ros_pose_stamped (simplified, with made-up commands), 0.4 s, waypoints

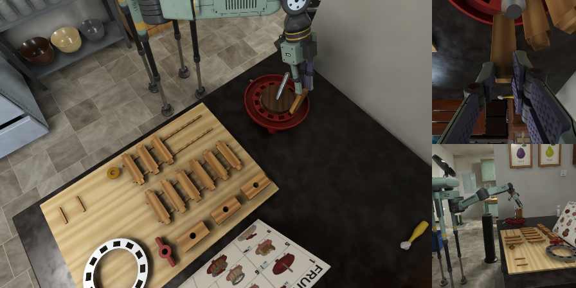R 884 111 973, 50 5 -87, -9 100 1, 19. Base. Camera 1126 -355 1551, -34 22 -91, 53 85 0
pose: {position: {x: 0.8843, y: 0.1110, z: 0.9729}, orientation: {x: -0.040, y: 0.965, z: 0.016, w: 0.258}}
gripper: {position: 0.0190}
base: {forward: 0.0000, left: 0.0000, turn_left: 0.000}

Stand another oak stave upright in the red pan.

pose: {position: {x: 0.8813, y: 0.1139, z: 0.9646}, orientation: {x: -0.040, y: 0.965, z: 0.017, w: 0.258}}
gripper: {position: 0.0002}
base: {forward: 0.0001, left: -0.0001, turn_left: 0.000}
